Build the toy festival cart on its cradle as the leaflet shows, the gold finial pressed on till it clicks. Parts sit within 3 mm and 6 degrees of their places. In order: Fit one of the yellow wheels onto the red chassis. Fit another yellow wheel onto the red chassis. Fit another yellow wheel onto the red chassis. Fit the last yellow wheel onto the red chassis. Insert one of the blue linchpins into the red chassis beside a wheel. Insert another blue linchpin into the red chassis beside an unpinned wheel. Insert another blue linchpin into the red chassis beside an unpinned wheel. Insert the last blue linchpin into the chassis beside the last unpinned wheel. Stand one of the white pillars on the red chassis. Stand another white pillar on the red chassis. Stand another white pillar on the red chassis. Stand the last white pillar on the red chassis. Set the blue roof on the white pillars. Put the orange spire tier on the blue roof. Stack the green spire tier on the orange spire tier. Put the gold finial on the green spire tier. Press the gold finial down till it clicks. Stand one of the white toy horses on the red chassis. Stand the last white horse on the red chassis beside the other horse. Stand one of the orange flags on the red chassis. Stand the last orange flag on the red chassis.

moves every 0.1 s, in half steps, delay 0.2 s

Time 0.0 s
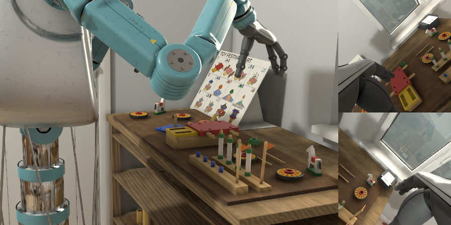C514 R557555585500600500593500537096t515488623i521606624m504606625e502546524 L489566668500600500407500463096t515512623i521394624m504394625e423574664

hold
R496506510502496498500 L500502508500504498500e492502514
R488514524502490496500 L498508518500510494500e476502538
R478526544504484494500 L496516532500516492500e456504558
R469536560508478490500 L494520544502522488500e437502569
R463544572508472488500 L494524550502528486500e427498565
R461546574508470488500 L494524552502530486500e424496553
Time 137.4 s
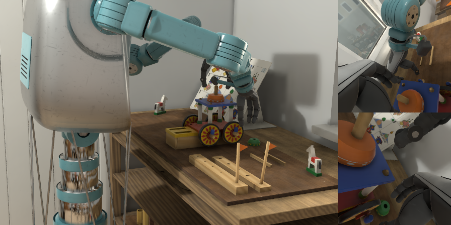C514 R569615694500600500556501583053t515513624i521580625m504581625e538545604 L542585706501600500405501531066t515494624i521412625m504413625e466571750

R522530518502488498500
R510514508
hold
hold
hold
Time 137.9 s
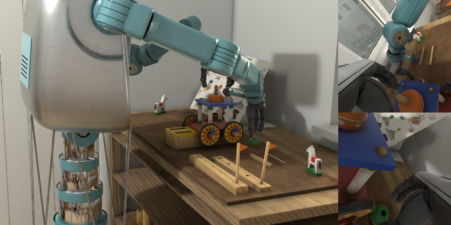C514 R576624699500600500546500589053t515513624i521580625m504581625e535550617 L542585706501600500405501531066t515494624i521412625m504413625e466571750

hold
Re494518498
Re486534496
Re484540498
Re482538498
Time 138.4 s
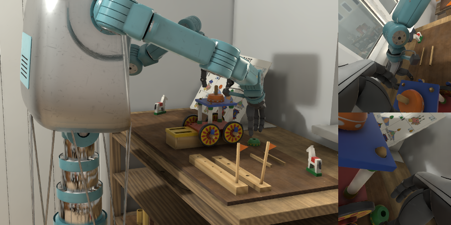C514 R576624699500600500547500589053t515513624i521580625m504581625e535551617 L542585706501600500405501531066t515494624i521413625m504413625e466571750

Re480540504
Re478538508
Re476534510
Re476532514
Re474532516
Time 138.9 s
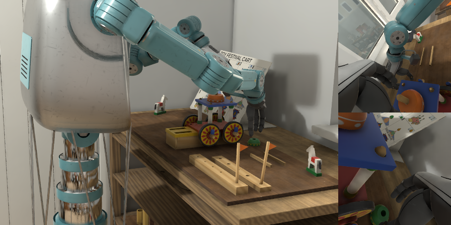C514 R576624699500600500547500588053t515513624i521580625m504581625e529561617 L542585706501600500405501531066t515494624i521413625m504413625e466571750

R500502502498500500500e474530518
Re474528520
R500500500
hold
hold
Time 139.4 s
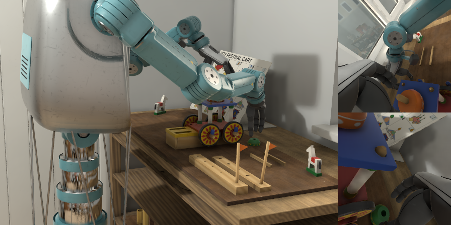C514 R576624699500600500547500589053t515513624i521580625m504581625e523569621 L542585706501600500405501531066t515494624i521413625m504413625e466571750

R500500500
hold
R500504500 L500502502
R500522500 L500504508500496500500
R498540500502500500500t500505500i500497500m500497500 L502508516500490500500
R498548500t500511500i500491500m500492500 L504512526500484500500
R500540500t500511500i500489500m500489500 L504518536500478500500
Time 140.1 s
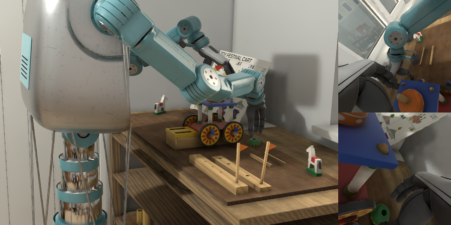C514 R576625699500600500547500588053t515513624i521580625m504581625e522570622 L542586707501600500405501530066t515494624i521413625m504413625e466571750

R500524500t500504500i500496500m500494500 L504526548500470500500
Rt500498500i500501500m500499500 L506528554500466500500
Rt501506499i499498500 L506526552500468500500
Rt501512498i499493499m500498499 L506522544500474500500
Rt502517497i499490498m500496499 L504518532500480500500
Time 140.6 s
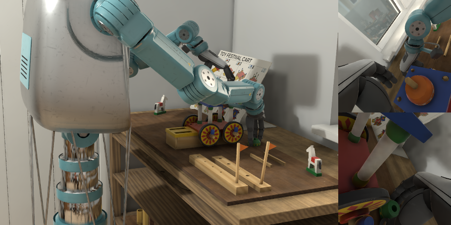C514 R576633699500600501547499588039t515519624i521574625m504573625e520571624 L543591717501600500400501508066t515494624i521413625m504413625e462574752

L502512522502486500500
Rt502516497i500490498m500495499
hold
L502500500500500500500
hold
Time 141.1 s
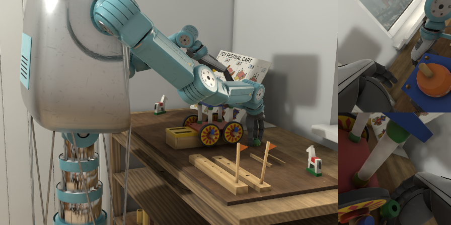C514 R576633699500600500547500589037t515521624i521573625m504573625e520571624 L544595725501600501400501491066t515494624i521413625m504413625e459575753

R500500500 L502502502t500496500i500505500m500503500
R500482500 L502504508500496500500t500490500i500510500m500509500
R500456500 L502508518500488500500t500487500i500513500m500512500
R498426500 L502514530500482500500t500488500i500511500m500512500
R498408500 L504520540500476500500t500498500i500501500m500501500
R498400502 L506526550500468500500t500494499i500504499m500501499
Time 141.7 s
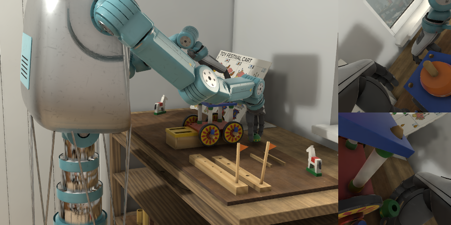C514 R575627699500600500547500589037t515521624i521573625m504573625e521571622 L544596727501600500401501486046t515484624i521423625m504422625e459575753

R498398500 L506530556500464500500t500498500i500502500m500503500
R496398500 L505532560500462500500t500501500i500500501m500502500
R496396500 L505532562500462500500t500496500i500502500m500502500
R492398502 L505532560500462500500t500499500i500501500m500502500
R482400504 L505530560502464500500t500495500i500504500m500501500
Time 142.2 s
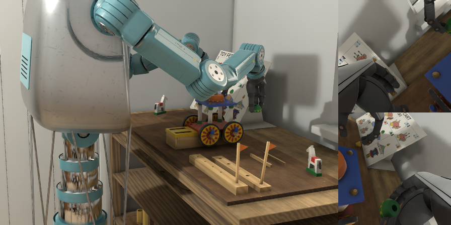C514 R575600699500600501547499588037t515521624i521573625m504573625e526566618 L545603742500600500410500456038t515480624i521426626m504426625e457577752

R462412510 L505530560502464500500t501491498i500507499m500504499
R442428514 L505530560500462498500t500498500i500501500m500501500
R420460517 L505530560500462498500t500503500i500498500
R406488521e496506498 L507530562502462500500t499506501m500499501
R404508521e492510498 L507530562502462500500
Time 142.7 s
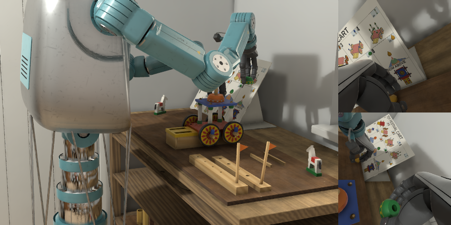C514 R565577701501600501547499588037t515521624i521573625m504573625e530560619 L547612758500600500430500428027t516473623i521432625m504429625e458578750

R414516519e486518504 L505530560500462500500i500499500
R432522515 L506530558500464500500
R456522512 L506528554500466500500
R480514504t500516497 L504520544502474500500
R494504500 L502514530502482500500
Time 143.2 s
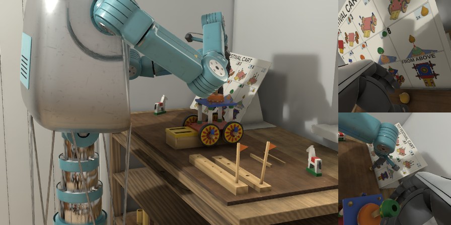C514 R543580706500600501547499588037t515521624i521573625m504573625e527564620 L549620774500600499458499409034t515478624i521428625m504428625e464575748

L502508516500490500500
hold
hold
R500500500
R498498500500500498500
